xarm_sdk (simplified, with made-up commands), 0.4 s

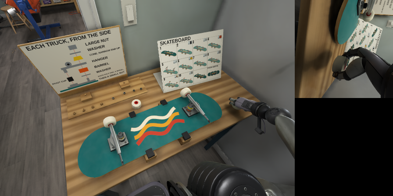R 284 -635 65, 35 -61 -71, 87 50 0, 48, tips 13 9 104, 20 69 105, 5 69 105, -8 34 50. Base. Head -25 52. Camera 117 -35 635, 56 -26 -79, -42 -91 0
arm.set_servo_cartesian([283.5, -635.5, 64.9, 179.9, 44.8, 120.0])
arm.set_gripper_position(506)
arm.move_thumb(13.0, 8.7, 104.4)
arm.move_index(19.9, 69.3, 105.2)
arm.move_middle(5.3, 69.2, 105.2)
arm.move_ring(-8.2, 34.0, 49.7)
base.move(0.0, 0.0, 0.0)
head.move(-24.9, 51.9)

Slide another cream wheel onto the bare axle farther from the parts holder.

arm.set_servo_cartesian([283.3, -635.5, 153.1, 179.8, 44.8, 120.0])
arm.set_gripper_position(351)
arm.move_thumb(13.8, 23.9, 102.4)
arm.move_index(19.1, 61.1, 104.4)
arm.move_middle(5.2, 62.0, 103.6)
arm.move_ring(-8.2, 35.0, 47.8)
base.move(-0.1, 0.0, 0.0)
